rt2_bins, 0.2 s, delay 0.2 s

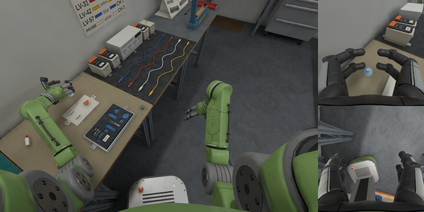R 431 -266 -3, 9 2 -100, -25 -97 -4, 126, tips 18 -74 147, 18 74 147, -18 74 147, -18 -74 147. L 665 459 93, 92 -2 -40, -4 -100 -3, 25, tips 18 20 131, 18 -20 130, -18 -20 131, -18 21 131. Base. Camera 103 -5 666, 54 -6 -84, -10 -99 0

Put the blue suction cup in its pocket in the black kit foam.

0 128 128 128 128 128 128 0 128 128 128 128 128 128 128 128 128 128 128 128 129 129 118 127 130 127 204 128 128 128 128 128 128 128 128 128 128 128 128 128 128 128
